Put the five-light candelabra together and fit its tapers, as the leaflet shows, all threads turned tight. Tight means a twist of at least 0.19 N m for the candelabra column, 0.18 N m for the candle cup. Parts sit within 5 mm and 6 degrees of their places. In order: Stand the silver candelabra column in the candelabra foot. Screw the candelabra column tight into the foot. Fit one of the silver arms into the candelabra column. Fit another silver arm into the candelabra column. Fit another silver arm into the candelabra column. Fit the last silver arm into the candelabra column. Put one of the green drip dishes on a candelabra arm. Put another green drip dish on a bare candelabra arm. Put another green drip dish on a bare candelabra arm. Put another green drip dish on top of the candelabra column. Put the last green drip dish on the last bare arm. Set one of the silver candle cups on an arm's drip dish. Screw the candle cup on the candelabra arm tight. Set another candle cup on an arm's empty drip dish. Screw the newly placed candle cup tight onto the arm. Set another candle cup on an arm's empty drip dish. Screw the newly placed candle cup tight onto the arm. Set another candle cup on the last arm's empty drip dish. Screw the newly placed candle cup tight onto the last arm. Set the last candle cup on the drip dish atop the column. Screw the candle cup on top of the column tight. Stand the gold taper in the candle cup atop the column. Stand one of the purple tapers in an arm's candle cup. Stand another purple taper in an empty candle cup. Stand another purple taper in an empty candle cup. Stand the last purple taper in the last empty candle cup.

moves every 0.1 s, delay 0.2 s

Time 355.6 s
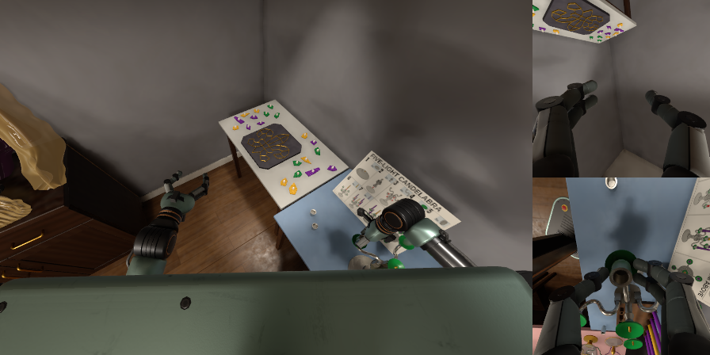C557 R590673291500600497572502570033t500474646i512524646m488524647e620601220 L437629331506525597402483510068t500543646i512459647m488458647e424620196

R499499499500446501500
R499499499500446502500
R499499500500446502500
R500500500500447501500
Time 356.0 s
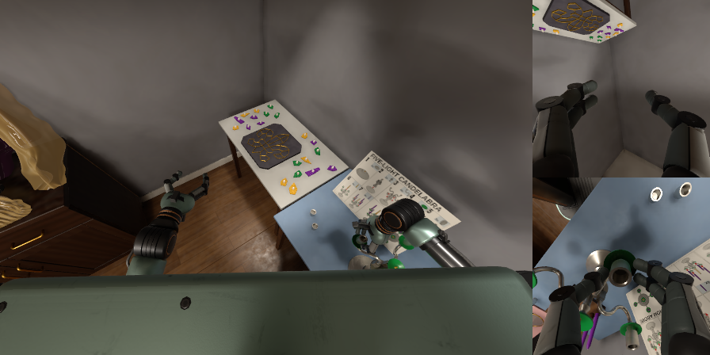C557 R590673291500600497491503600033t500474646i512524646m488525647e620601220 L437629331506525597402483510068t500543646i512459647m488458647e424620196

R500500500501447501500
R500499499500447501500
R499499499500447501500
R499499500500447501500
